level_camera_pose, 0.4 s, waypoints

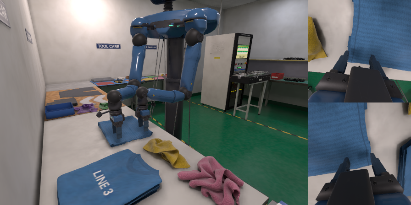R -219 441 821, 0 100 0, 51 0 -86, 64. L -72 441 908, 0 100 0, -50 0 87, 64. Base. Camera 1278, 0 29 96, 100 1 0
R445610455500600500551500414064 L482610477500600500450500587064 B500500500

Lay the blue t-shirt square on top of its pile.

R444618459499600503550503414064 L480618480498600503450496587064
